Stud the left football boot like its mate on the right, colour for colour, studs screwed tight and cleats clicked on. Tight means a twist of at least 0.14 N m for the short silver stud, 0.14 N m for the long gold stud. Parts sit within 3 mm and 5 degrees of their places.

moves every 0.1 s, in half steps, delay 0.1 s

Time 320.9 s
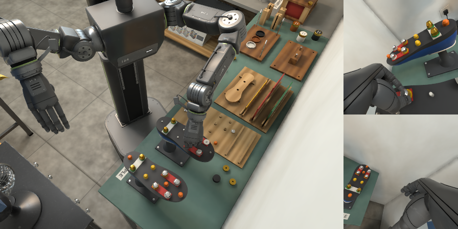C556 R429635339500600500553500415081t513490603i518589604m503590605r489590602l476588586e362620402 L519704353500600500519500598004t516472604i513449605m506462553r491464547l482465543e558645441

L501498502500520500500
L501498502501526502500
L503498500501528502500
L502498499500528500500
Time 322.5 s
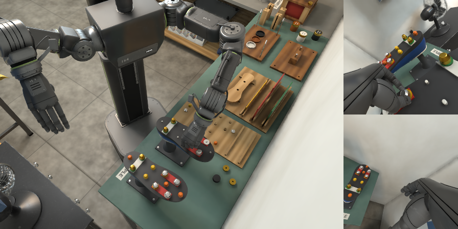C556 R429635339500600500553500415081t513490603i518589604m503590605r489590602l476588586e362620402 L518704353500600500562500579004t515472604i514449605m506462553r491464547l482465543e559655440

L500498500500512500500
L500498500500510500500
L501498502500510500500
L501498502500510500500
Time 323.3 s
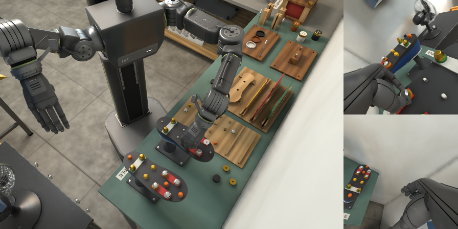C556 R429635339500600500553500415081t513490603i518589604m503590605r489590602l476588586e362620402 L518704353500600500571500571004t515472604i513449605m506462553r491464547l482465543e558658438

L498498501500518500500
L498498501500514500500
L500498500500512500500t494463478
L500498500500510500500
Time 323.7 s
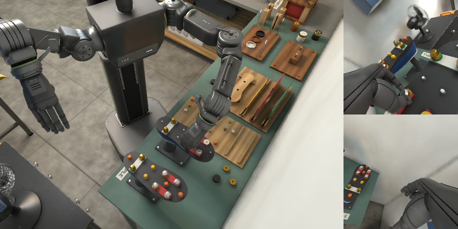C556 R429635339500600500553500415081t513490603i518589604m503590605r489590602l476588586e362620402 L518704353500600500577500564004t516472604i513449605m506462553r491464547l482465543e557660437

L498498501500510500500
hold
L501500502500498500500
hold
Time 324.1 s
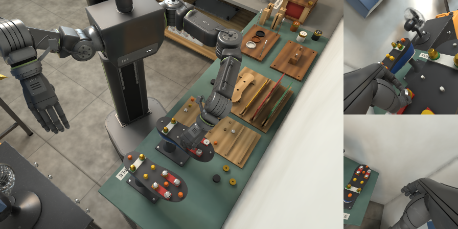C556 R429635339500600500553500415081t513490603i518589604m503590605r489590602l476588586e362620402 L518704353500600500580500560004t516472604i513449605m506462553r491464547l482465543e557661437

hold
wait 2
L501500502500500500500
hold
hold
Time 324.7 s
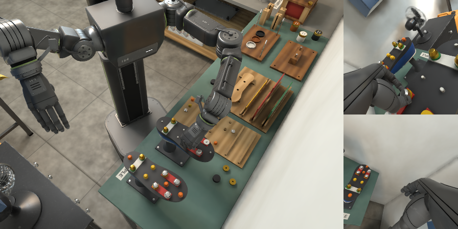C556 R429635339500600500553500415081t513490603i518589604m503590605r489590602l476588586e362620402 L519705353500600500578500562004t516472604i513449605m506462553r491464547l482465543e557660437

hold
Lt497476490i505525488
Lt499496499i501505499
Lt499501500i500499500
Lt498501500i500498500
Lt498501500i500498500
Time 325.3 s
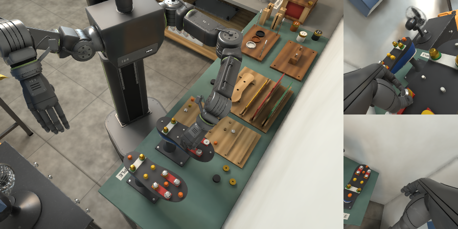C556 R429635339500600500553500415081t513490603i518589604m503590605r489590602l476588586e362620402 L519705353500600500578500562007t518474605i513447605m506462553r491464547l482465543e557660437

Lt498502500i500498500
Lt498506500i500495500m500501503r500501502l500500501
Lt497506499i500495500m500500505r500501503l501502503
Lt498503500i500498500m500500505r500502506l500502504
Lt498500500m499500505l500501502
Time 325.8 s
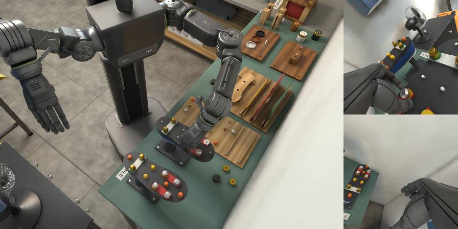C556 R429635339500600500553500415081t513490603i518589604m503590605r489590602l476588586e362620402 L519705353500600500579500562015t515480604i513442605m506463555r491465549l482466544e557660437

L500498503500486500500m499501504r500500503l500500501
L500498503500452500500m500501503r500500502l501500501
L500498503500418500500m500500502
L498498504500396500500r500500502l500500501e507420523
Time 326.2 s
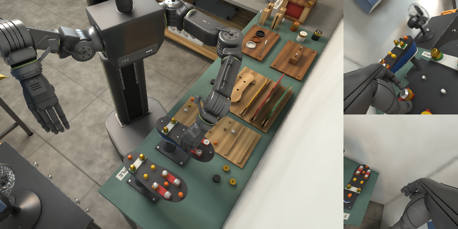C556 R429635339500600500553500415081t513490603i518589604m503590605r489590602l476588586e362620402 L519705352501600500573499569014t513480604i513442605m505464561r491466553l482467547e558659438

L498496504498388501500l500500501
L498496504498384501500m500500501r500500501l500500501
L500498503497382503500l500500501
L501498502497382500500l500500501
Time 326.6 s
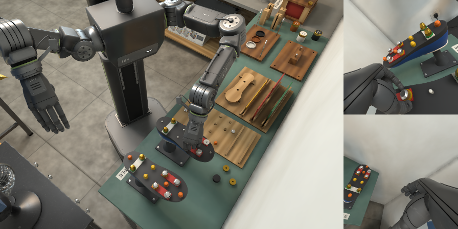C556 R429635339500600500553500415081t513490603i518589604m503590605r489590602l476588586e362620402 L518705353501600502520498598014t513480604i513442605m505463562r491466555l482467548e557646440

L503496500497382500500e433460460
L503496500496382498500l501500501
L501492502497392497500
L500484503499420498500
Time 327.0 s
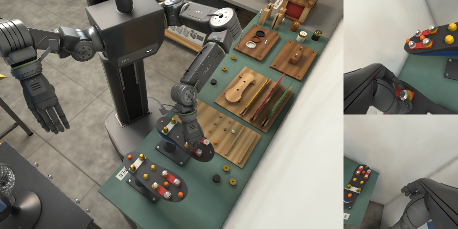C556 R429635339500600500553500415081t513490603i518589604m503590605r489590602l476588586e362620402 L519705353500600501455499589014t513480604i513442605m505464562r491466555l482467550e548638435

L500476503500448500500
L504470502500466500500e470484489
L509472498500472500500e471484491
L515480493500470500500e468490488
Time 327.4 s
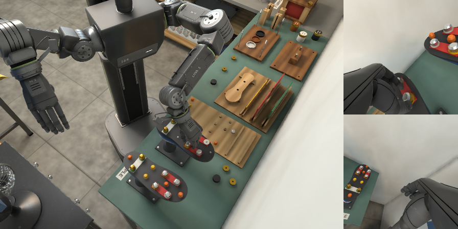C556 R429635339500600500553500415081t513490603i518589604m503590605r489590602l476588586e362620402 L519702352500600500425500566014t513480604i513442605m505464562r491466555l482467550e540636431

L521488487500466500500
L527494482500462500500
L533496480500458500500
L535500480500458500500
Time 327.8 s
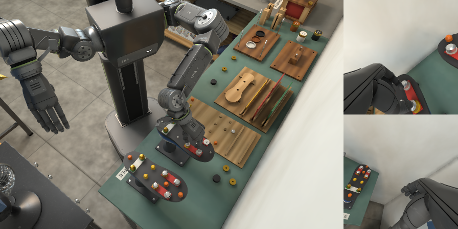C556 R429635339500600500553500415081t513490603i518589604m503590605r489590602l476588586e362620402 L522699350500600500414500551014t513480604i513442605m505464562r491466555l482467550e536636428

L531500484500462500500e461518476
L524502488499470498500e459508480
L516506491499476498500e462508483
L510514496499482498500e468510485
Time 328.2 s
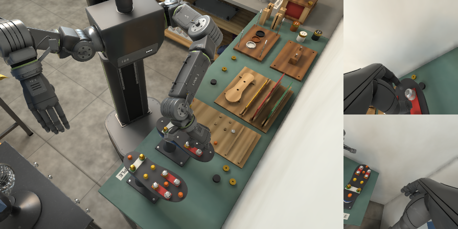C556 R429635339500600500553500415081t513490603i518589604m503590605r489590602l476588586e362620402 L527699347499600501405499531014t513480604i513442605m505464562r491466555l482467550e530639425

L507520499499484498500
L504524502499486498500
L501520502500488500500
L500514503
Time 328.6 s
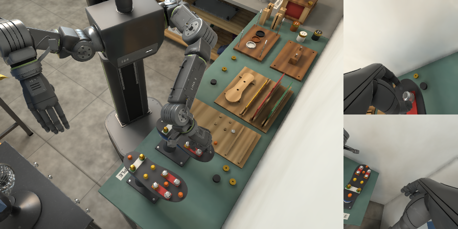C556 R429635339500600500553500415081t513490603i518589604m503590605r489590602l476588586e362620402 L528702346500600500402500521014t513480604i513442605m505464562r491466555l482467550e526640423

hold
hold
hold
L501498504t500498500
L502498506t500495500i500504500
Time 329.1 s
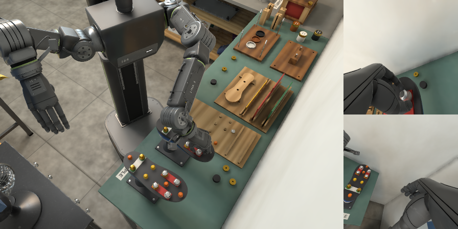C556 R429635339500600500553500415081t513490603i518589604m503590605r489590602l476588586e362620402 L528704346500600500402500518014t513480604i513442605m505464562r491466555l482467550e525642422

L502498506500502500500
Li500504500
Lt500491498i501508498m500500499
L500498503498504501500t502478492i503520492m500500497r500500498l500500498
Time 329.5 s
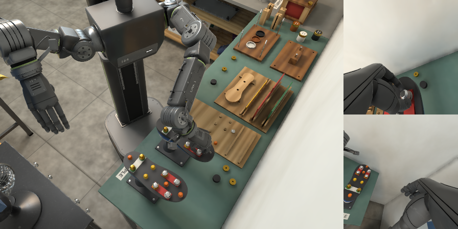C556 R429635339500600500553500415081t513490603i518589604m503590605r489590602l476588586e362620402 L528704346500600500402500519008t513476605i513446605m505464562r491466555l482467550e525642422

L500500503498514501500t503471487i505526487
L501498504500526500500t503474488i504524489m500500497r500500497l501500498e529500509
L501498504500534500500t504473488i505524489m500500497l501500498
L503498503500536500500t503475489i504523489r500500498e546508516
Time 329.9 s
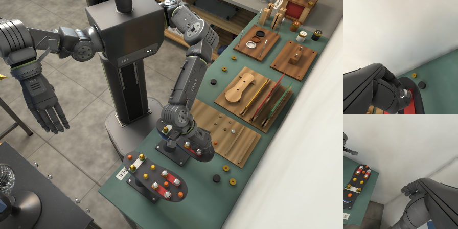C556 R429635339500600500553500415081t513490603i518589604m503590605r489590602l476588586e362620402 L528705346500600500404500527004t513472604i514448604m505463559r491466553l482467548e528641423

L503498503498538501500t502478491i504521491m500500497r500500498l500500498e548510516
L503498503498538501500t501482493i503516494r500500498l500500498
L501498502498538501500t499486495i502512496m500500498r500500498
L500498503500538500500t498490497i502508498m500500498r500500498l500499498
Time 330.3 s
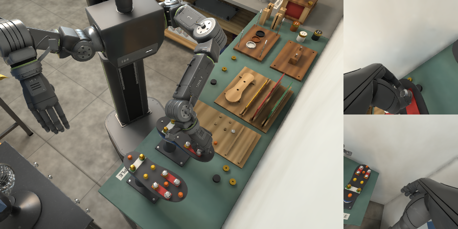C556 R429635339500600500553500415081t513490603i518589604m503590605r489590602l476588586e362620402 L528704346500600500412500547004t515473604i513449604m505463556r492466550l482467545e535642426

L500498503500538500500t497493498i501506498m500500498r500499498
L501498502500538500500t497495499i501504499m500499498
L501498502500538500500t497495499m500499500r500499499l500499500
L503498503498538501500t497492498i501507498r500499499
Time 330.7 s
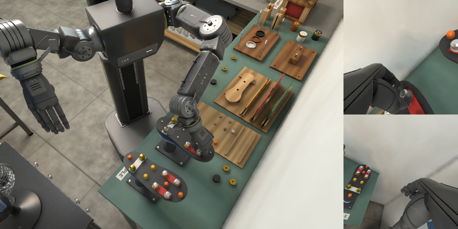C556 R429635339500600500553500415081t513490603i518589604m503590605r489590602l476588586e362620402 L528704346500600500424500565006t515474604i513448605m505463553r492465548l482466544e541641429

L501498504498538501500t497490497i501508498l500499500
L501498504498538501500t498487495i502512496
L503498503500538500500t499475489i504523489m500500501r500500501
L503498503500538500500t502464480i507534479
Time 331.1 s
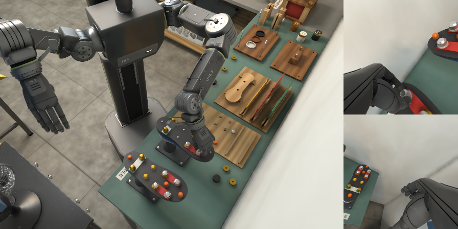C556 R429635339500600500553500415081t513490603i518589604m503590605r489590602l476588586e362620402 L528704346500600500440500580005t515473604i513448605m505462554r492465548l482465544e546641432

L503498503500536500500t502464479i507535478m500500499r500499500e520502514
L503498503500532500500t502463478r500499499
L503498503500530500500l500500499
L503498503500528500500
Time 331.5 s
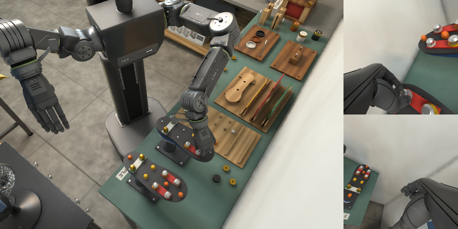C556 R429635339500600500553500415081t513490603i518589604m503590605r489590602l476588586e362620402 L529704346500600500458500591004t516472604i513449604m506462553r492464548l482465544e549642435

L503498503498528501500
L503498503498528501500
L503498503498528501500
L503498503500526500500
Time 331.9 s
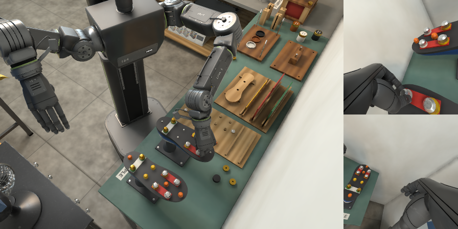C556 R429635339500600500553500415081t513490603i518589604m503590605r489590602l476588586e362620402 L529704346500600500473500596003t517472604i513449604m506462553r492464548l481465543e552643436

L501498502500522500500t499465479i508535477r500500499
L501498502500516500500
L501498502500512500500
L503498503500510500500
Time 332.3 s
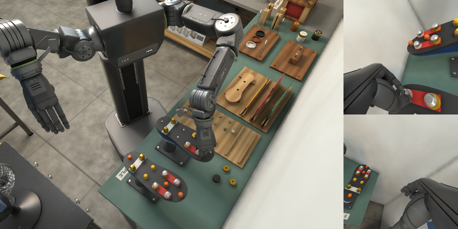C556 R429635339500600500553500415081t513490603i518589604m503590605r489590602l476588586e362620402 L529704346500600500484500599003t518472604i513449604m506462553r492464547l481465543e554645438

L503498503501510502500t497464479
L501498502501510502500
L501498502500510500500
L503498503500510500500
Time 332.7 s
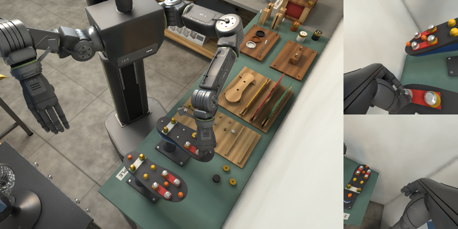C556 R429635339500600500553500415081t513490603i518589604m503590605r489590602l476588586e362620402 L529704346500600500490500600003t517472604i513449604m506462553r492464547l481465543e555646438

L501498502500508500500
L501498502500508500500
L501498502498510501500t496464479i507535477
L501498502498510501500
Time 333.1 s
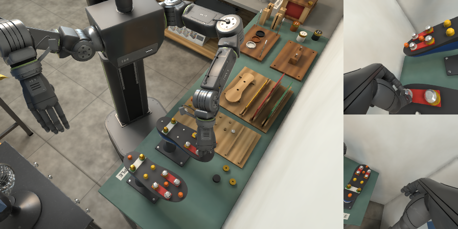C556 R429635339500600500553500415081t513490603i518589604m503590605r489590602l476588586e362620402 L529704346500600500495500600003t517472604i513449604m506462553r492464547l481465543e556647438

L503498503500510500500
L503498503500510500500
L501498502500510500500
L501498502500508500500
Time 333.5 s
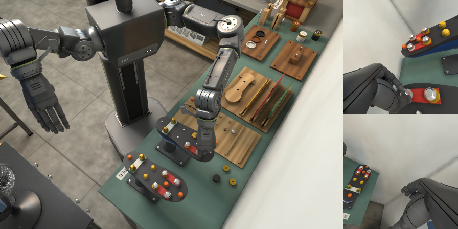C556 R429635339500600500553500415081t513490603i518589604m503590605r489590602l476588586e362620402 L529704346500600500501500600004t517472604i513449604m506462553r492464547l481465543e556648439

L503498503500508500500t495464479
L501498502500510500500
L501498502500516500500
L503498500500520500500e502510499
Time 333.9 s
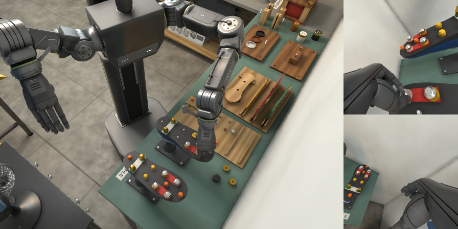C556 R429635339500600500553500415081t513490603i518589604m503590605r489590602l476588586e362620402 L529704346500600500506500600004t516472604i513449604m506462553r492464547l481465543e557648439

L504498502501520502500
L504498502500516500500
L503498500500512500500
L501498502500512500500
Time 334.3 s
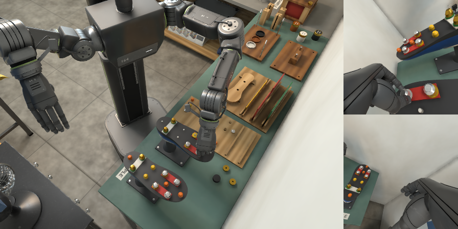C556 R429635339500600500553500415081t513490603i518589604m503590605r489590602l476588586e362620402 L529704346500600500516500599004t515472604i513449604m506462553r492464547l481465543e557650439

L504498502500510500500
L504498502500512500500t496464479i507536476
L503498500500516500500
L501498502500522500500
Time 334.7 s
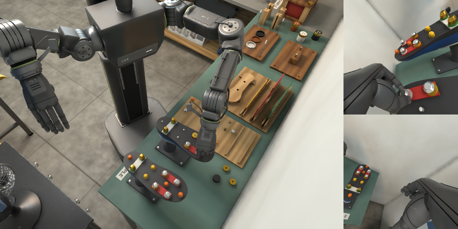C556 R429635339500600500553500415081t513490603i518589604m503590605r489590602l476588586e362620402 L529704346500600500522500598004t515472604i513449604m506462553r492464547l481465543e558651439

L501498502498526501500
L503498500498528501500
L503498500500528500500
L501498502500528500500
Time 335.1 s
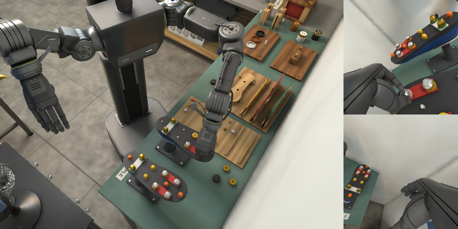C556 R429635339500600500553500415081t513490603i518589604m503590605r489590602l476588586e362620402 L529704346500600500536500593004t516472604i513449604m506462553r492464547l481465543e558654439

L501498502500522500500t495464479
L501500502500492500500
L501498502500486500500
hold
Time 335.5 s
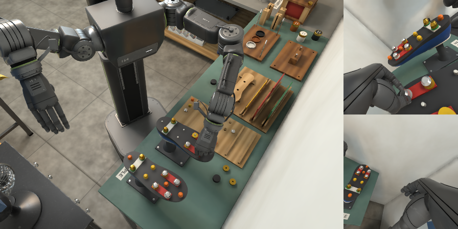C556 R429635339500600500553500415081t513490603i518589604m503590605r489590602l476588586e362620402 L529704346500600500541500591004t515472604i513449604m506462553r492464547l481465543e558657438

hold
hold
L501500502
Lt495464479
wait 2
Lt497475489i505526487
Lt498494498i501507498
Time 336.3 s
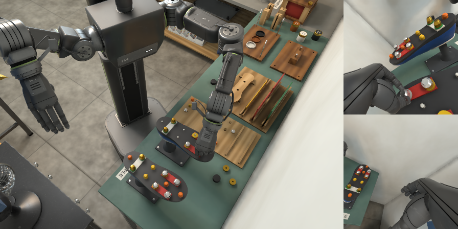C556 R429635339500600500553500415081t513490603i518589604m503590605r489590602l476588586e362620402 L529704346500600500538500593004t514472604i513448604m506462553r492464547l481465543e558656439

Lt500501500i500499500
Li500498500
Lt498501500i500498500
Lt498501499i500498500
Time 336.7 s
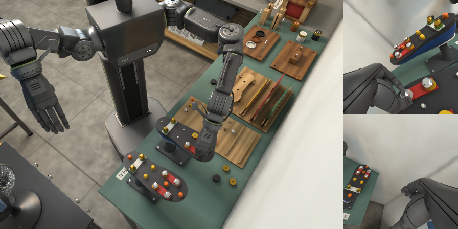C556 R429635339500600500553500415081t513490603i518589604m503590605r489590602l476588586e362620402 L529704346500600500538500593008t516475604i513447605m506462553r492464547l481465543e558656438

Lt498508499i500493500m500501502r500500501l500500501
Lt498508500m500500505r500503503l501503503
Lt499505501i500496501m500500505r500502505l500501503
Lm500500505r500501503l501501505
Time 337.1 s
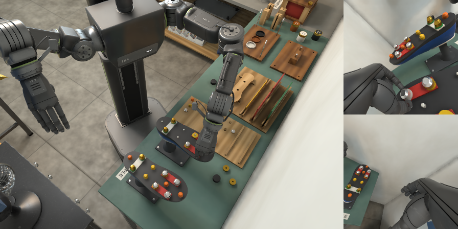C556 R429635339500600500553500415081t513490603i518589604m503590605r489590602l476588586e362620402 L529705346500600500538500592016t514481604i513441605m506463555r492465548l482466544e558656438

L500492506m500500504r500500502
L499472511m500500503r500500502l501501503
L498454525500504500500m500500502
L496446551500514500500r500500502l500500501
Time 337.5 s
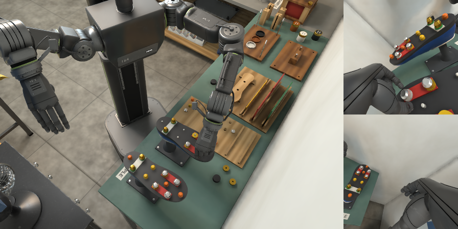C556 R429635339500600500553500415081t513490603i518589604m503590605r489590602l476588586e362620402 L529703346500600500538500592018t513482605i513440606m506463561r492466552l482467549e558655439

L494452579500524500500t499499500l500500501
L492466607498534501500r500500502e554486572
L491480627500540500500
L489488640501542502500
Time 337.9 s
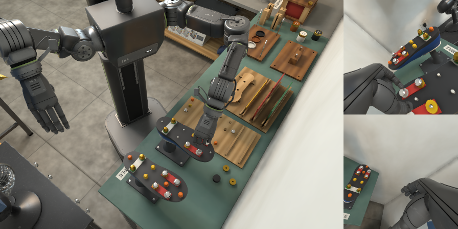C556 R429635339500600500553500415081t513490603i518589604m503590605r489590602l476588586e362620402 L528696356500600500548500588018t513482605i513440606m506463562r492466554l482467550e565652447

L487494647501542502500
L487504647501540502500
L487518644503540500500e541518597
L489538628503540500500
